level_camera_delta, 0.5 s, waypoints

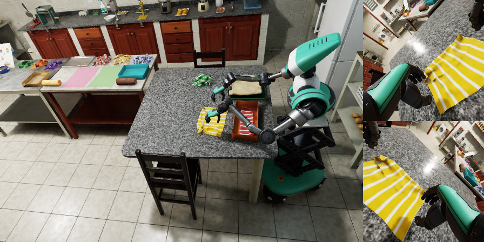R 148 1211 1519, 1 100 0, -100 1 6, 48, tips 15 15 124, 21 79 126, 4 78 125, -13 79 122, -27 81 109. L 84 1207 1277, -1 100 0, 91 1 -41, 48, tips 15 -15 124, 21 -78 125, 4 -79 125, -13 -79 121, -28 -81 109. Base. Camera 2109, -9 68 73, 99 13 0

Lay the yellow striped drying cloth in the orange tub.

R499534493500512500495t500501500i500498499m500499500r500500500l500499500 L496535510500494500495t500499500i500502500m500501500r500501500l500501500 B500500500
